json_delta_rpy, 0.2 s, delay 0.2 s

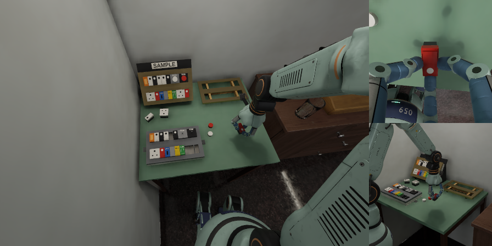R 368 5 102, 0 0 -100, -13 -99 0, 20, tips 0 -19 146, 15 9 146, -15 8 146. Base. Camera 42 219 666, 49 7 -87, 13 -99 0

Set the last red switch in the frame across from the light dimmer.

{"arm": {"position": {"x": -10.4, "y": 25.6, "z": 0.1}, "rotation": {"roll": 0.4, "pitch": -0.4, "yaw": 22.8}, "grip": 0.04}}
